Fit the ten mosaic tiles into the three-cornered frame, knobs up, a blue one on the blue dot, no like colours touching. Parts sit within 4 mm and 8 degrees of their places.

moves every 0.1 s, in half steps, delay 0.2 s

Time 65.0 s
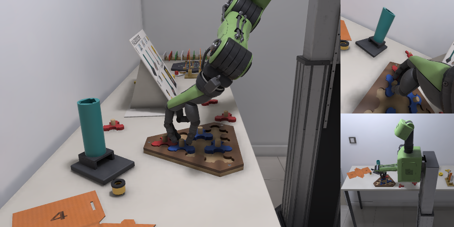C520 R505572413497600501415497552021t515529625i524565626m506565626r490541563e549508468

R577452514504448496500
R594458517504440494500
R598458516501438492500
R597460514499438492500
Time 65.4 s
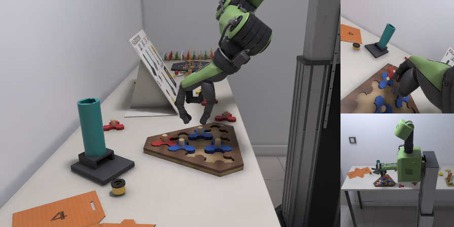C520 R515560414496600503405495531022t515528625i524565626m506566626r490540566e547505479

R589464515499442492500
R567474511500458494500
R543486507500474496500
R520496500
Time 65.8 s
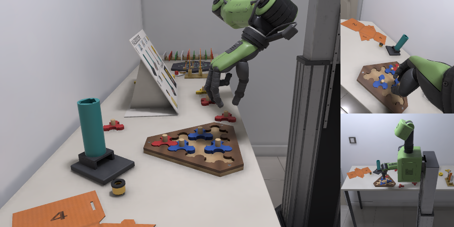C520 R534551417499600502401500488022t515528625i524565626m506566626r490540566e546501493

R508500499500496498500
hold
hold
B499500500
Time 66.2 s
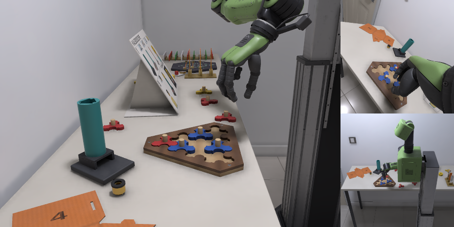C520 R540549418501600501403501476022t515528625i524565626m506566626r490540566e546499497

B494500500
B485500501
B474500501
R500498506 B463500501
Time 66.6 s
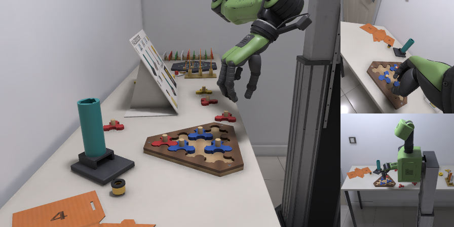C520 R540550419501600502403502476022t515528625i524565626m506566626r490540566e547499497

B454500501
B446500501
B439500501
B434500501
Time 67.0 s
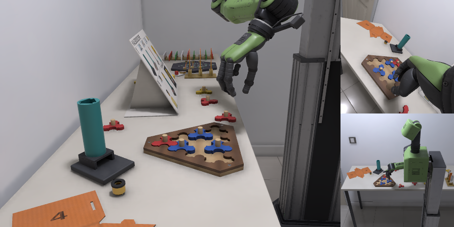C520 R542550433501600502403502476022t515528625i524565626m506566626r490540566e548500511

B431500502
B430500502
B430500502
B432500501
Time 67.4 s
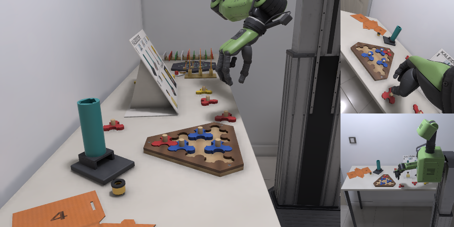C520 R545550459501600501403502475022t515528625i524565626m506566626r490540566e551500537

B436500501
B442500501
B450500501
B459500501
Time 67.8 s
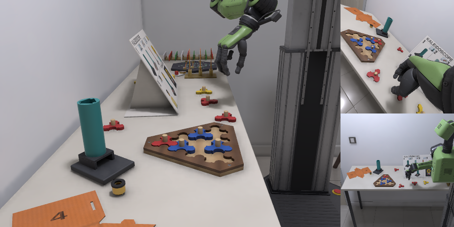C520 R548550487501600501403501475022t515528625i524565626m506566626r490540566e554499565

B468500501
B479500500
B490500500
hold
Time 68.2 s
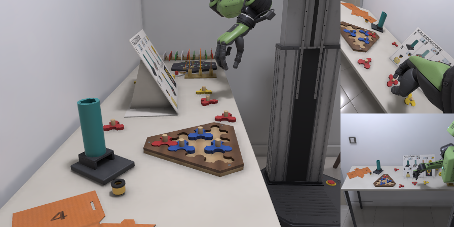C520 R550549505501600501403501475022t515528625i524565626m506566626r490540566e556499583

hold
hold
hold
hold
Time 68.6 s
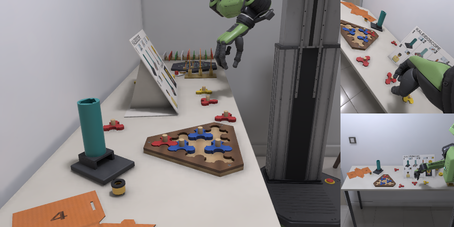C520 R550550507501600501403501474022t515528625i524565626m506566626r490540566e556499585

R498502502498494500500
R496506500498486500500
R492514503496474502500
R489518507496464502500
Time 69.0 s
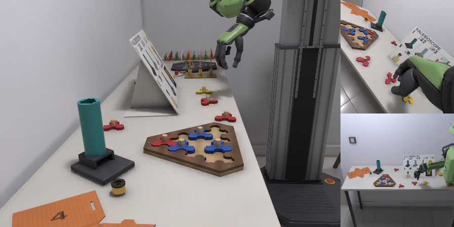C520 R550550507501600501404501473022t515528625i524565626m506566626r490540566e555499586

R487524509496452502500
R485526509496444500500
R483528511498438496500
R483528511502436494500
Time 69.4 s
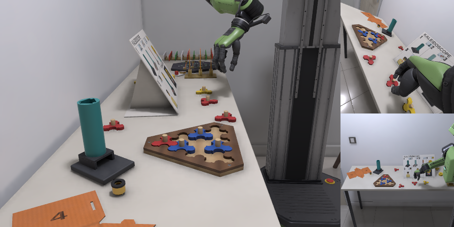C520 R548553508499600499413499450022t515528625i524565626m506566626r490540566e548489591

R483526511503436492500
R483522511505436488500
R483520515507438483500
R483516517507440481500
